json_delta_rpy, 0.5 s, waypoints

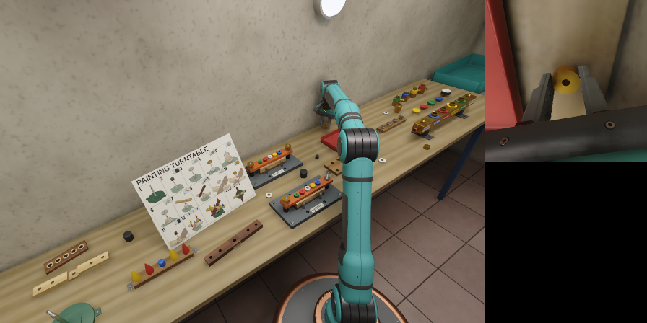R 894 230 31, 0 0 -100, 39 92 0, 31. Base. Camera -401 145 840, 69 34 -64, 36 -93 -11

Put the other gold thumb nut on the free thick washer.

{"arm": {"position": {"x": -62.0, "y": -9.1, "z": 77.7}, "rotation": {"roll": 0.0, "pitch": 0.0, "yaw": 6.2}, "grip": 0.00}}
